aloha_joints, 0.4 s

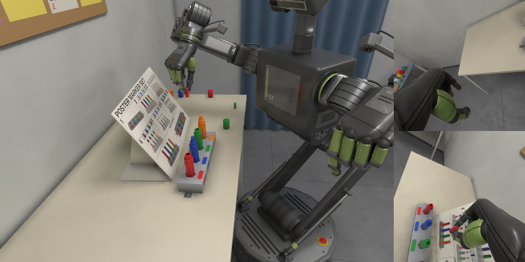R joints 117 38 -77 111 91 -88 54, 421 -75 286, 0 -1 -100, 92 39 -1, 1, tips 16 34 124, 16 55 126, 7 45 63, -10 43 56, -22 42 51. L joints 131 88 -80 109 98 -102 17, 340 431 301, 0 0 -100, -100 9 0, 27, tips 15 -17 125, 15 -75 125, 6 -44 74, -10 -41 66, -21 -39 59. Torso joints 280. Base. Camera 700 627 599, -34 -78 -53, -89 44 -8
[2.282, 1.544, -1.397, 1.896, 1.703, -1.783, 0.305, 0.28, 0.015, -0.017, 0.125, 0.015, -0.075, 0.125, 0.006, -0.044, 0.074, -0.010, -0.041, 0.066, -0.021, -0.039, 0.059, 2.039, 0.657, -1.337, 1.943, 1.590, -1.533, 0.943, 0.01, 0.016, 0.034, 0.124, 0.016, 0.055, 0.126, 0.007, 0.045, 0.063, -0.010, 0.043, 0.056, -0.022, 0.042, 0.051, 0.280, 0.000, 0.000, 0.000]

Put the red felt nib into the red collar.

[2.283, 1.541, -1.396, 1.895, 1.704, -1.785, 0.307, 0.28, 0.015, -0.017, 0.125, 0.015, -0.076, 0.125, 0.006, -0.044, 0.074, -0.010, -0.041, 0.065, -0.021, -0.039, 0.059, 1.932, 0.468, -1.462, 1.878, 1.404, -1.400, 1.065, 0.00, 0.017, 0.045, 0.120, 0.018, 0.044, 0.122, 0.007, 0.045, 0.063, -0.010, 0.043, 0.056, -0.022, 0.042, 0.051, 0.279, 0.000, 0.000, 0.000]
